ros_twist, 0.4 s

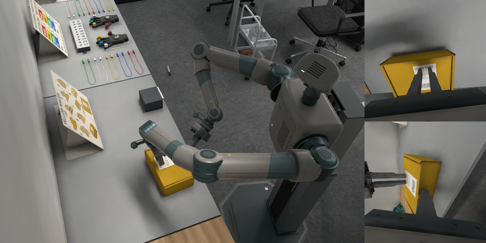R 528 -96 64, 65 50 -57, -55 -20 -81, 0. L 652 -49 95, -18 -7 -98, 34 -94 0, 20. Base. Camera 708 870 1427, -11 -65 -75, -99 12 4

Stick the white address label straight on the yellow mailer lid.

right_twist: {linear: {x: -0.001, y: 0.000, z: 0.000}, angular: {x: 0.00, y: 0.00, z: 0.00}}
right_gripper: {position: 0.000}
left_twist: {linear: {x: -0.074, y: -0.027, z: -0.001}, angular: {x: 0.00, y: 0.00, z: 0.00}}
left_gripper: {position: 0.020}
cmd_vel: {linear: {x: 0.000, y: 0.000}, angular: {z: 0.000}}
